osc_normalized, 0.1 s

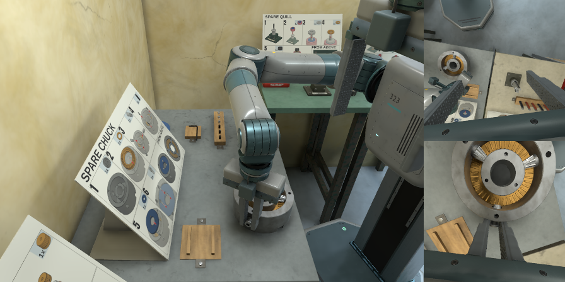R 610 55 50, 0 0 -100, -67 74 0, 19. L 527 222 414, 0 0 -100, 0 100 0, 128. Base. Camera 846 473 648, -25 -76 -59, -95 32 0

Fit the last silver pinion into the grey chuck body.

[0.000, 0.004, -0.001, 0.000, 0.000, 0.000, 0.47, 0.000, 0.000, 0.000, 0.000, 0.000, 0.000, -1.00, 0.000, 0.000, 0.000]
